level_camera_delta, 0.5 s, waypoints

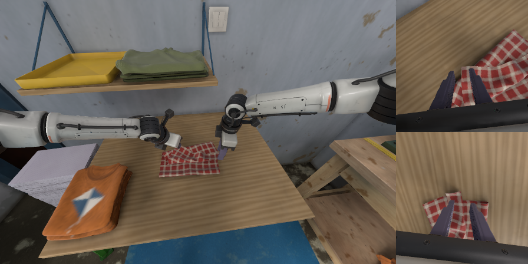R 101 473 370, -6 99 10, -10 9 -99, 36. L -112 479 425, 13 85 51, 95 5 -31, 33. Base. Head -6 43. Camera 1379, 0 68 73, 100 0 0

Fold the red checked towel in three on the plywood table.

R504503510496567509500 L500500500 B500500500
